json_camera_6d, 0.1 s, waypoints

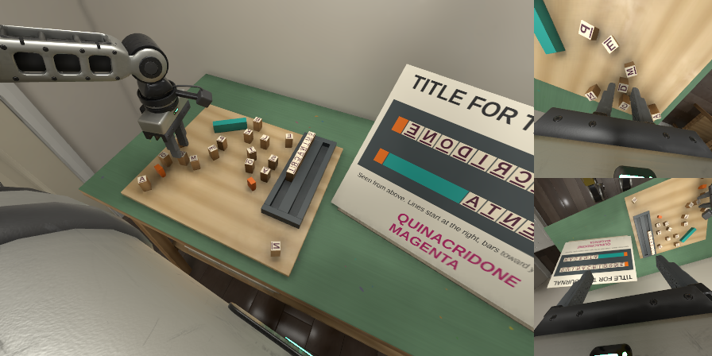R 166 -181 175, 0 60 80, -85 -42 31, 110. L -202 -72 584, 0 60 80, -22 78 -58, 28. Base. Head 32 53. Camera 496, 0 -60 -80
{"right": {"position": [0.166, -0.181, 0.175], "rotation": [-0.523, 0.684, -0.509, -0.852, -0.420, 0.311], "gripper": 0.110}, "left": {"position": [-0.202, -0.072, 0.584], "rotation": [0.974, 0.180, -0.135, -0.225, 0.781, -0.582], "gripper": 0.028}, "base": [0.000, 0.000, 0.000], "head": [0.550, 0.932]}

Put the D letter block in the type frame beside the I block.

{"right": {"position": [0.165, -0.181, 0.175], "rotation": [-0.523, 0.684, -0.509, -0.853, -0.420, 0.312], "gripper": 0.110}, "left": {"position": [-0.202, -0.062, 0.596], "rotation": [0.973, 0.186, -0.136, -0.230, 0.780, -0.582], "gripper": 0.028}, "base": [0.000, 0.000, 0.000], "head": [0.545, 0.916]}
